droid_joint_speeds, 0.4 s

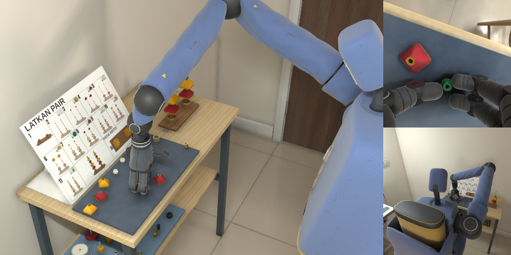R joints 117 3 -116 100 -61 22 82, 690 156 781, 0 1 -100, -26 97 0, 9, tips 0 -17 158, 15 15 160, -15 13 159. Torso joints 465. Base. Camera -3 1176 1945, 36 -71 -60, -89 -46 1

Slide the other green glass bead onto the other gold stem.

[0.17, 0.20, 0.00, 0.07, -0.06, 0.14, -0.06, 0.96, 0.000, 0.000, 0.000, 0.000, 0.000, 0.000, 0.000, 0.000, 0.000, 0.000, 0.000, 0.000, 0.000]
